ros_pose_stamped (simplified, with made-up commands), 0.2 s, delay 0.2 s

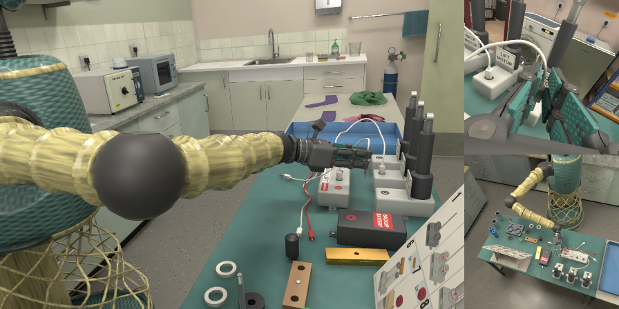R 941 -175 164, 97 -4 -23, -4 -100 1, 13. Camera 571 -953 519, 4 93 -36, 99 -8 -9
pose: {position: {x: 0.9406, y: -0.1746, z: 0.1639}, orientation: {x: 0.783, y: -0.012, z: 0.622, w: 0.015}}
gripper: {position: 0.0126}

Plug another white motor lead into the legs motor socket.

pose: {position: {x: 0.9921, y: -0.1711, z: 0.1331}, orientation: {x: 0.769, y: -0.021, z: 0.639, w: 0.026}}
gripper: {position: 0.0064}
